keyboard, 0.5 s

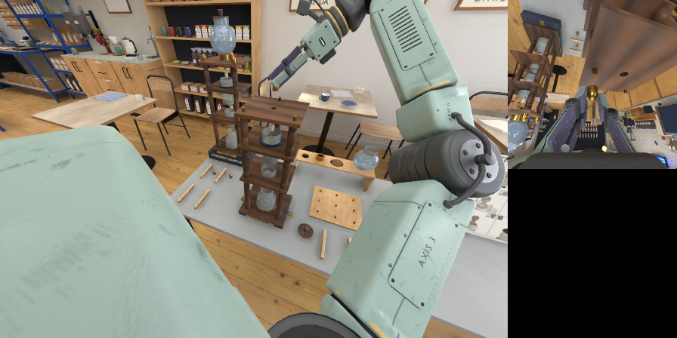R 66 123 501, -70 70 9, -13 0 -99, 17. Base. Head 48 42. Camera 614, 0 67 75, 100 0 0

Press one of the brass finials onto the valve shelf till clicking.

> d12 f7 s5 x17
